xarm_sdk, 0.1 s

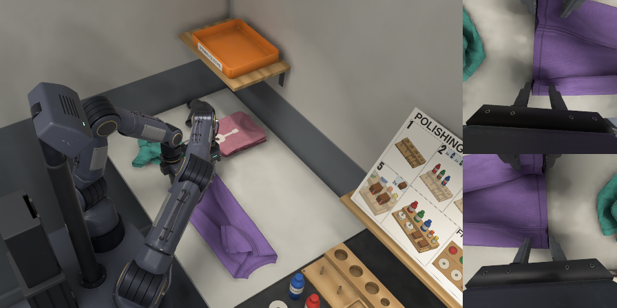R 495 148 38, 0 -13 -99, 0 99 -13, 37. L 361 150 38, 0 -13 -99, -1 -99 13, 37. Base. Camera -157 -914 1404, 40 57 -72, 83 -55 3
right.set_servo_cartesian([494.5, 148.2, 37.9, -172.7, 0.2, 179.9])
right.set_gripper_position(285)
left.set_servo_cartesian([361.3, 150.4, 38.3, 172.8, 0.0, -0.4])
left.set_gripper_position(285)
base.move(0.0, 0.0, 0.0)

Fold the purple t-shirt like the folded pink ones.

right.set_servo_cartesian([494.2, 147.9, 27.1, -172.7, 0.3, 179.9])
left.set_servo_cartesian([359.0, 150.5, 27.5, 172.9, -0.1, -0.6])
